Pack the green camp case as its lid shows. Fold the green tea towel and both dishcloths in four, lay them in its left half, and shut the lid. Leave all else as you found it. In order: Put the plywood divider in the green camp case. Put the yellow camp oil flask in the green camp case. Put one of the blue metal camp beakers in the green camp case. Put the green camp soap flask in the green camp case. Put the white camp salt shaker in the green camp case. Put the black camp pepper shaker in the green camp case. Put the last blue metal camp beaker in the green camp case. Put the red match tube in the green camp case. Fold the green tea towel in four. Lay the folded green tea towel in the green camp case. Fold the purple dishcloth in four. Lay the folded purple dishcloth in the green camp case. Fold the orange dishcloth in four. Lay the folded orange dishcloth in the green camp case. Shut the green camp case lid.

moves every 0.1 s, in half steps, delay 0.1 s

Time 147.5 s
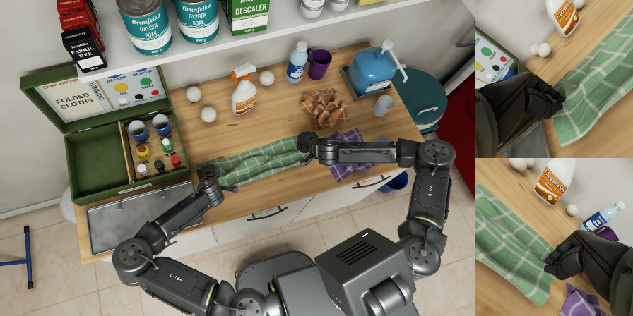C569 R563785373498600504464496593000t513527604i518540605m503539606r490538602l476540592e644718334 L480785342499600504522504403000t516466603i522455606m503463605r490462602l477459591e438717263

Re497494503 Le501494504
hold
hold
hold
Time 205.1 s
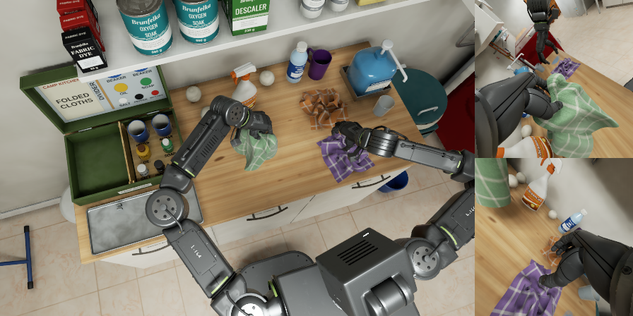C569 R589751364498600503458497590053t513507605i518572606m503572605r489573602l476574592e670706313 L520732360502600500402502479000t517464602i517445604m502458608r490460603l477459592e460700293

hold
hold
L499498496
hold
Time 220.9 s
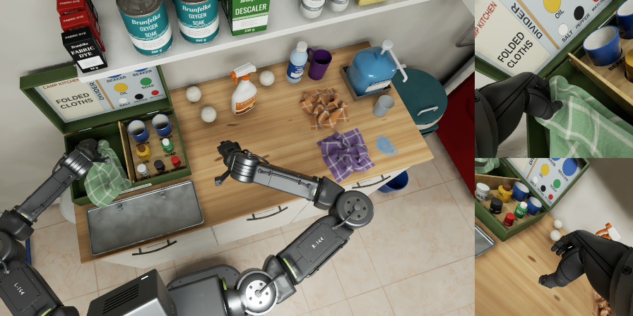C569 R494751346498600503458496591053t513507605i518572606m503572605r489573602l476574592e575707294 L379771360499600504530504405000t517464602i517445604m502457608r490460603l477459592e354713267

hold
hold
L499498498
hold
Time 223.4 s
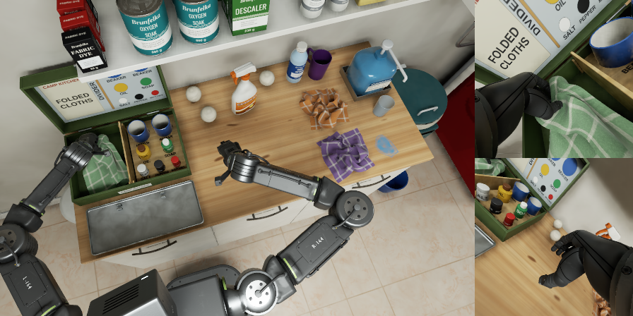C569 R494750346498600503458496591053t513507605i518572606m503572605r489573602l476574592e575707294 L376775367499600503530503405000t517464602i517445604m502457608r490460603l477459592e359716272

L496506508
L496508508
L496508508
L496508508498500501500
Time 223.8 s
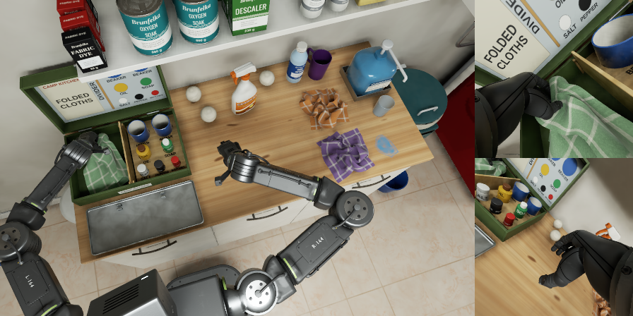C569 R494750346498600503458496591053t513507605i518572606m503572605r489573602l476574592e575707294 L375777369500600502530502404000t517464602i517445604m502457608r490460603l477459592e361717274

L496508508
L496508506
L496508506
L496508506
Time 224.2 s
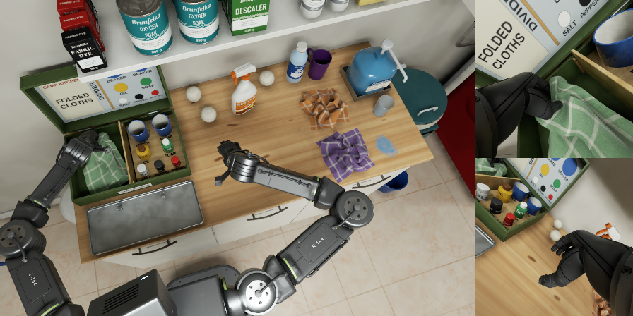C569 R494751346498600503458496591053t513507605i518572606m503572605r489573602l476574592e575707294 L374778370499600501529501404000t517464602i517445604m502457608r490460603l477459592e363718275

L497510505
L497510505
L497510503
L495510504
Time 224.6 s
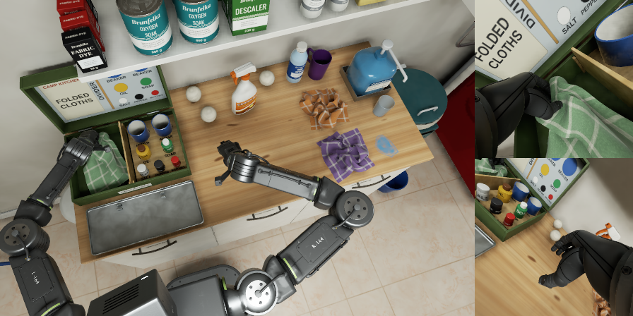C569 R494750346498600503458496591053t513507605i518572606m503572605r489573602l476574592e575707294 L374780372499600501529501404000t517464602i517445604m502457608r490460603l477459592e365719277

L496510506500500500500
L496510506
L497510505
L497510503
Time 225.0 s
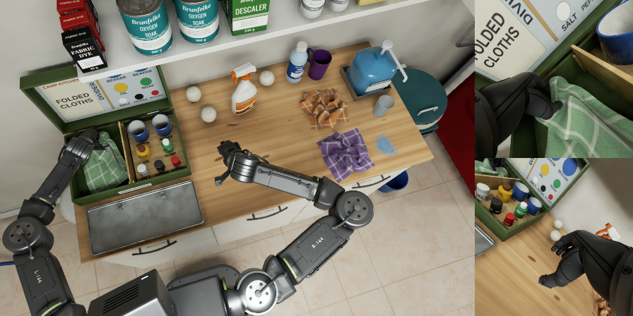C569 R494750346498600503458496591053t513507605i518572606m503572605r489573602l476574592e575707294 L373782373499600501529501404000t517464602i517445604m502457608r490460603l477459592e366721278

L497510503
L497510503498500501500
L497510503
L496510501
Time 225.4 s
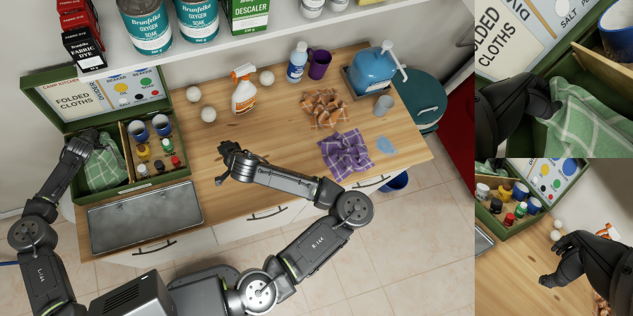C569 R494750346498600503458496591053t513507605i518572606m503572605r489573602l476574592e575707294 L373785374499600500529501404000t517464602i517445604m502457608r490460603l477459592e368722279

L498512501
L498512501
L498512501
L496510501
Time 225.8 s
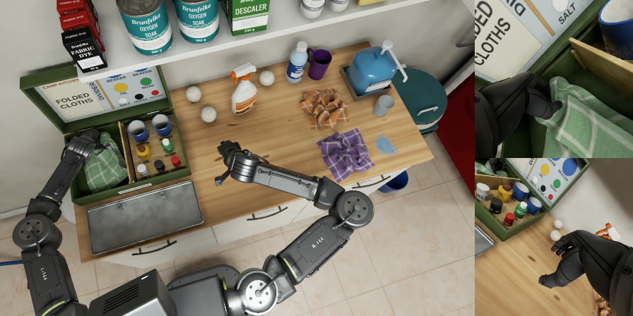C569 R494750346498600503458496591053t513507605i518572606m503572605r489573602l476574592e575707294 L372787375499600500529500404000t517464602i517445604m502457608r490460603l477459592e370724280

L498508501
Le513498506
hold
hold
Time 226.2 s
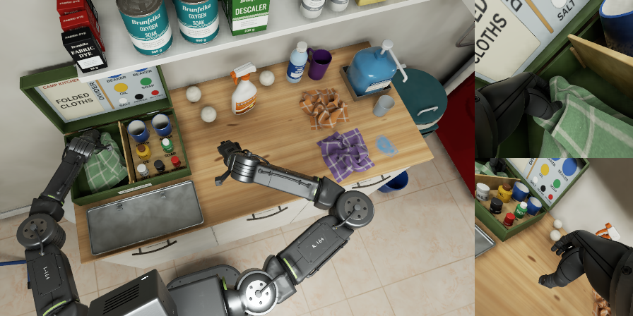C569 R494750346498600503458496591053t513507605i518572606m503572605r489573602l476574592e575707294 L372788376499600500529500404000t517464602i517445604m502458608r490460603l477459592e372725281

L499500496
hold
L494500496
L491500497
L488502496501500497500
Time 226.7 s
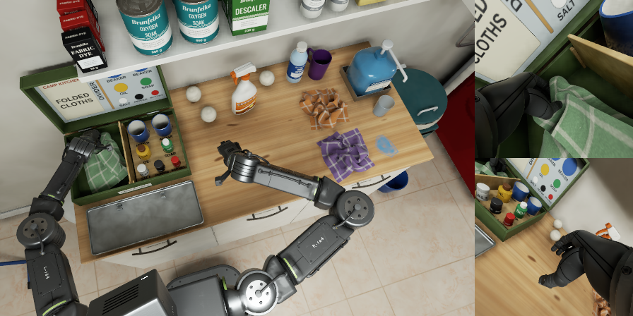C569 R494751346498600503458496591053t513507605i518572606m503572605r489573602l476574592e574706294 L372788376499600500529500404000t517464602i517445604m502458608r490460603l477459592e372724281

L486504496
L485504494
L486504496
hold
